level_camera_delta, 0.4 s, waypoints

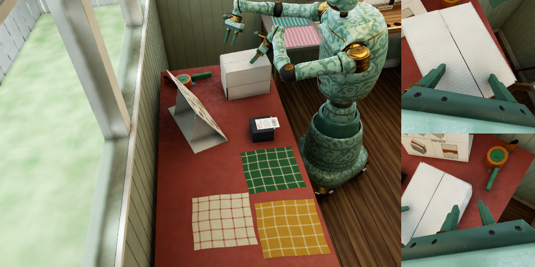R 52 1095 1882, -36 87 -34, -72 -3 69, 43. L 195 1139 1768, -51 81 28, 49 0 87, 100. Base. Camera 1353, -8 70 71, 99 11 0

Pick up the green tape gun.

R483504516497531502504 L500506501501500498499 B500500500
